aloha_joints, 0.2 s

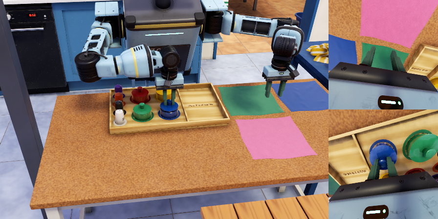R joints 113 17 -85 112 -95 95 -86, 406 -15 84, 1 1 -100, -1 -100 -1, 21. L joints 113 71 -76 105 90 -98 33, 478 410 131, 0 0 -100, -1 -100 0, 44. Torso joints 371. Base. Camera 1544 -205 838, -81 12 -57, 15 99 0
[1.978, 1.231, -1.324, 1.832, 1.570, -1.714, 0.583, 0.40, 1.973, 0.305, -1.480, 1.952, -1.659, 1.658, -1.499, 0.19, 0.371, 0.000, 0.000, 0.000]

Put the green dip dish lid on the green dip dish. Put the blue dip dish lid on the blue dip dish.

[1.978, 1.231, -1.324, 1.833, 1.570, -1.714, 0.583, 0.40, 1.967, 0.306, -1.486, 1.951, -1.667, 1.654, -1.500, 0.13, 0.371, 0.000, 0.000, 0.000]
